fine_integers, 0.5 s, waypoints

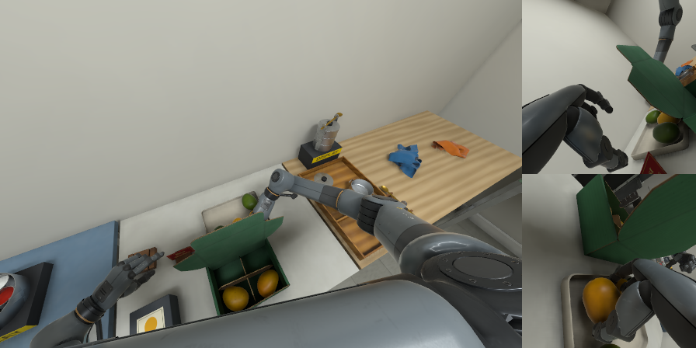R 458 -55 46, 17 35 -92, -85 53 4, 39, tips 16 8 124, 27 84 125, 6 44 66, -13 41 58. L 307 294 174, 58 -49 -65, -44 48 -76, 45, tips 17 -4 124, 27 -88 125, 6 -44 75, -13 -40 66. Base. Camera 126 -13 770, 62 -11 -78, -17 -98 0
45823,-5502,4616,-13423,24545,3267,3944,1591,820,12356,2697,8444,12505,560,4386,6580,-1337,4112,5809,30690,29418,17429,-9751,23551,-10384,4524,1699,-414,12374,2730,-8785,12492,560,-4391,7455,-1309,-4005,6636,0,0,0

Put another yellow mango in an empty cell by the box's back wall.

45993,-8578,9735,-11202,24896,2936,2495,1815,2356,12255,2602,6894,12395,560,4434,6406,-1334,4199,5688,30658,29409,17440,-9748,23549,-10382,4559,1714,-435,12378,2713,-8802,12491,560,-4393,7466,-1337,-4075,6578,2,0,2
